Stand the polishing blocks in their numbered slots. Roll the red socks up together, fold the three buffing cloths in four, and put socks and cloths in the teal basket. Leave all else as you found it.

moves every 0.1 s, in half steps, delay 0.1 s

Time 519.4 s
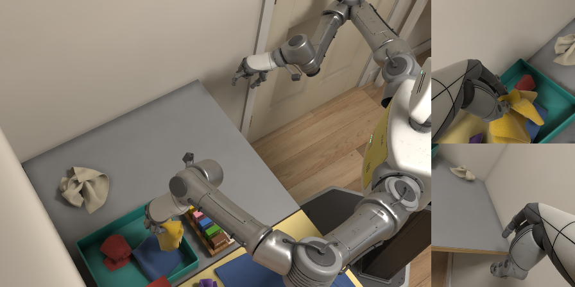C559 R546850521469595499405469494034t513516634i516586635m507547580r489543571e641817593 L483827384500600500592500540000t518452632i525437635m506438635r489441631e567763331

L501532496499506503500t501487494e496508501
L504532499500506500500t501487494e496506501
L512528504500506500500t501487494
L518526509t501487494
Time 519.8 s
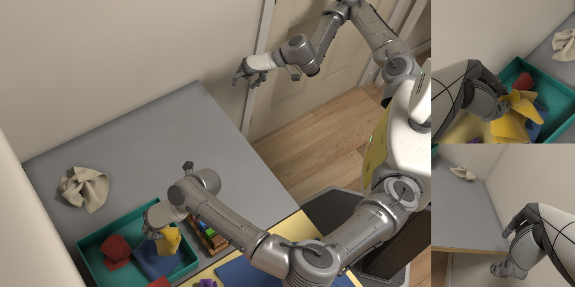C559 R546850521469595499405469494034t513516634i516586635m507547580r489543571e641817593 L482834383500600500593500536000t518452632i525437635m506438635r489441631e567765331

L525520511t501487495
L528514514500502500500t501487495
L523514511503502495500t501487495
L512518504505500490500t501487494
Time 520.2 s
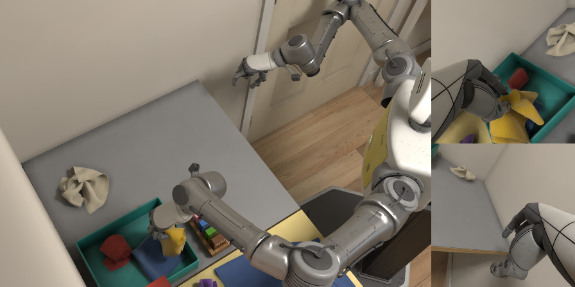C559 R546850521469595499405469494034t513516634i516586635m507547580r489543571e641817593 L486839385500600500594500534000t518452632i525437635m506438635r489441631e567765330

L496522493506498485500t501487494
L484522484506498481500t501487494
L479520482508496480500t501487494
L479520482507494483500t501487495
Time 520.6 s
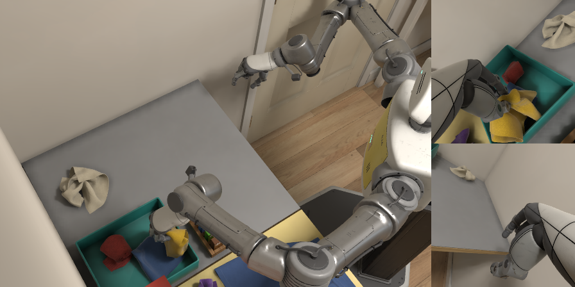C559 R546850521469595499405469494034t513516634i516586635m507547580r489543571e641817593 L486843384510599503593490534000t518452632i525437635m506438635r489441631e565768331

L481520481508494485500t501487495
L481520481508492485500t501487495
L478520480508492485500t501487494
L478520480506492485500t501487494
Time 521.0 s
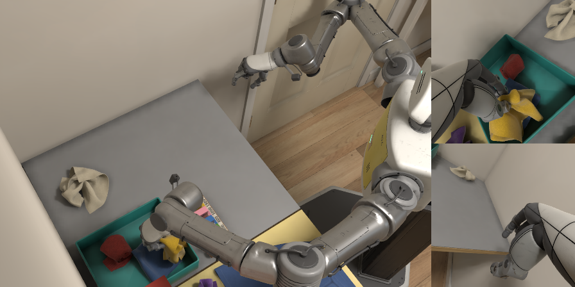C559 R546850521469595499405469494034t513516634i516586635m507547580r489543571e641817593 L482848381522597510590476538000t518452632i525437635m506438635r489441631e561772333

L478520480506492487500t501487494
L479520482506492487500t501487494
L479518482506490487500t501487495
L479518482506490487500t501487495
